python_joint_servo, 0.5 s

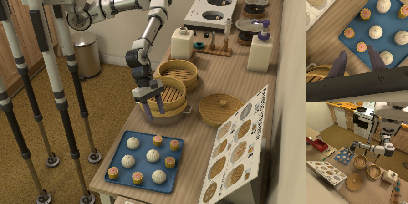R joints -1 104 100 116 107 63 -70, 554 -446 146, 28 -37 -89, -79 -62 1, 46. Torso joints 667. Base. Camera 537 -1369 972, 0 77 -64, 100 -3 -3
arm.servo_j([-0.022, 1.821, 1.741, 2.020, 1.874, 1.097, -1.222])
arm.gripper.move(0.046)
torso.move(0.667)
base.move(0.000, 0.000, 0.000)

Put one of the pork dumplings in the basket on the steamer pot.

arm.servo_j([0.237, 1.693, 1.817, 1.624, 1.879, 1.043, -1.053])
